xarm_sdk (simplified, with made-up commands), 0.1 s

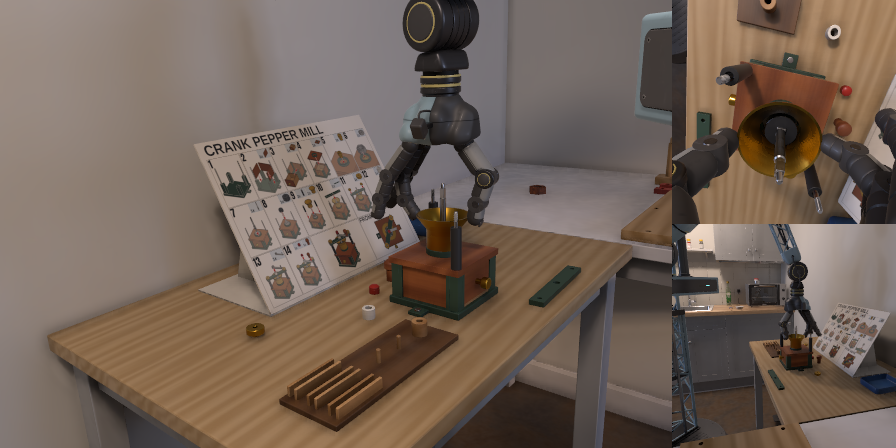R 586 312 970, 0 1 -100, 54 84 1, 78, tips 0 -56 176, 30 95 176, 0 45 178, -30 103 173. Base. Camera -302 478 1212, 96 0 -28, -2 -100 -6
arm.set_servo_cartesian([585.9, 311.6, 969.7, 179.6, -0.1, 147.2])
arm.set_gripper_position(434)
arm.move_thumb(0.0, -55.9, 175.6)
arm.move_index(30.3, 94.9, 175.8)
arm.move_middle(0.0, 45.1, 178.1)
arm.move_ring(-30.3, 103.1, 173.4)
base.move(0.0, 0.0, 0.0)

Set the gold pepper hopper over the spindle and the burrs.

arm.set_servo_cartesian([585.8, 311.5, 969.7, 180.0, -0.3, 146.7])
arm.set_gripper_position(351)
arm.move_thumb(0.0, -51.9, 175.6)
arm.move_index(30.3, 95.7, 175.1)
arm.move_middle(0.0, 39.1, 177.1)
arm.move_ring(-30.3, 105.1, 172.4)
